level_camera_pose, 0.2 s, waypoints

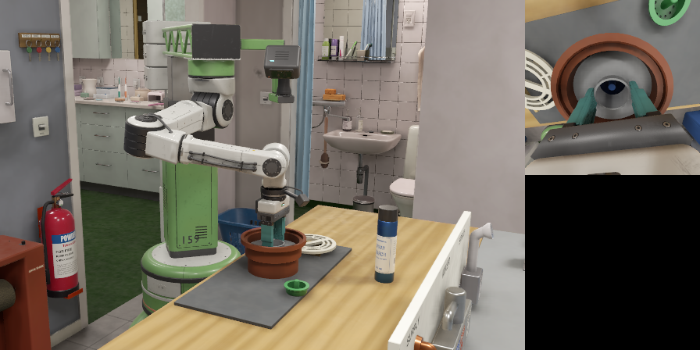R 34 510 1436, 0 100 0, -44 0 -90, 59. Base. Camera 591, 0 22 97, 100 -1 0
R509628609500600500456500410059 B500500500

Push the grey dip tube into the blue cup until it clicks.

R509630609501600500455500411053
